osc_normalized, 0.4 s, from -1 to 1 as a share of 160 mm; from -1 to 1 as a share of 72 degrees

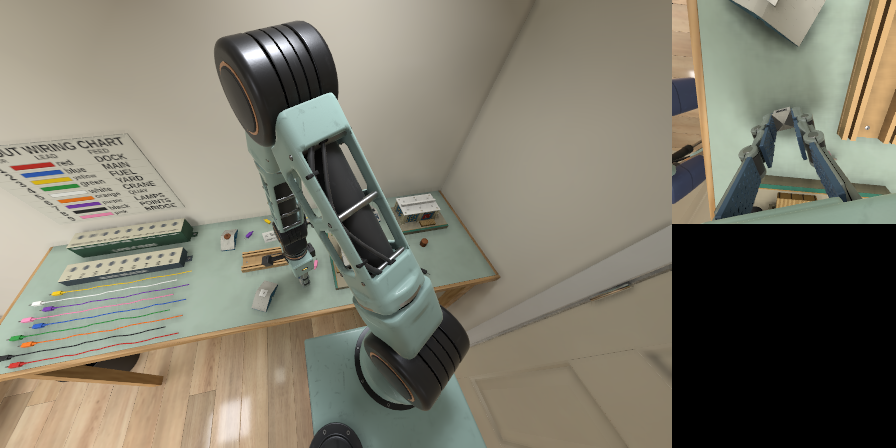R 330 165 29, 0 0 -100, 94 35 0, 23. Base. Head -11 52. Camera -6 120 740, 60 -12 -79, -20 -98 0

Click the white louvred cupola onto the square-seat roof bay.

[-0.004, 0.014, 0.119, 0.000, 0.000, -0.014, 1.00, 0.000, 0.000, 0.000, 0.000, 0.000]
